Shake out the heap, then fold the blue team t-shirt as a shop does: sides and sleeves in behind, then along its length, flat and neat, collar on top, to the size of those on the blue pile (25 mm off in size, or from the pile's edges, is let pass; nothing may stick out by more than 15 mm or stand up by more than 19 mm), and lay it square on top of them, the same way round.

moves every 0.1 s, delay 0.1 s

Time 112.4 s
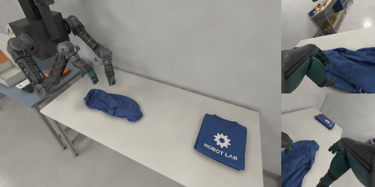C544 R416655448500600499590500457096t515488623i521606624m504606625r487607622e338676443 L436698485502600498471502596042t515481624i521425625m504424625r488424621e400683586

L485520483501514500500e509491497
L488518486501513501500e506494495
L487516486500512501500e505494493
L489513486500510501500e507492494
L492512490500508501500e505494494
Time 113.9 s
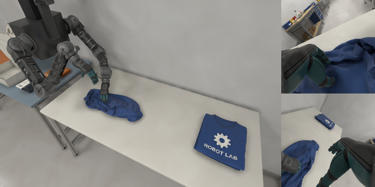C544 R416655448500600499590500457096t515488623i521606624m504606625r487607622e338676443 L426728472500600500501500600042t515481624i521425625m504424625r488424621e399682581

hold
hold
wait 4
L500502500t500495500i500504500m500504500r500505500
L500504500
L500504500i500504500m500504500r500505500
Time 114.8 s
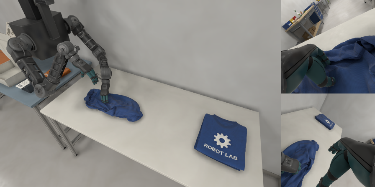C544 R416655448500600499590500457096t515488623i521606624m504606625r487607622e338676443 L426729472500600500501500600038t515479624i521427625m504426625r488427621e399682581

Lt500496500i500504500m500504500r500505500
Li500504500m500504500r500505500
Lt500497500i500504500m500504500r500505500
Lt499496500i500504500m500504500r500505500
Li500504500m500504500r500505500
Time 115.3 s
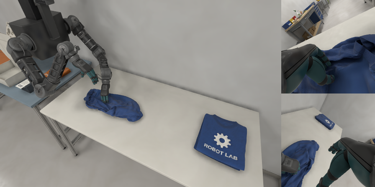C544 R416655448500600499590500457096t515488623i521606624m504606625r487607622e338676443 L426729472500600500501500600028t516475624i521432625m504432625r488433621e399682580

Lt500496500i500504500m500504500r500505500
Lt500496500i500505500m500504500r500505500
Lt500496500i500505500m500504500r500505500
Lt500496500i500505500m500505500r500505500
Lt500495500i500505500m500505500r500505500
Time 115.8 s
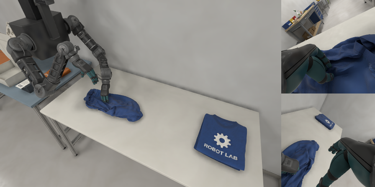C544 R416655448500600499590500457096t515488623i521606624m504606625r487607622e338676443 L426729472500600500501500600014t515468624i521440625m504439625r488442622e399682580

Lt500495500i500505500m500505500r500505500
Lt500495500i500506500m500505500r500505500
Lt500495500i500506500m500505500r500505500
Lt500495500i500506499m500505500r500505500
Lt500494500i500507499m500505500r500504500
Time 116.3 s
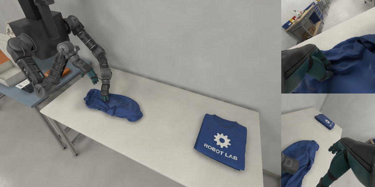C544 R416655448500600499590500457096t515488623i521606624m504606625r487607622e338676443 L426729472500600500501500600002t515463625i521446626m504446625r487449622e399682580

Lt500492499m500506499
Lt500489497i499506498m500503498
Lt502473489i498514494m501508496
Lt504461481i498521490m501511494
Lt505457477i498524488m501512493
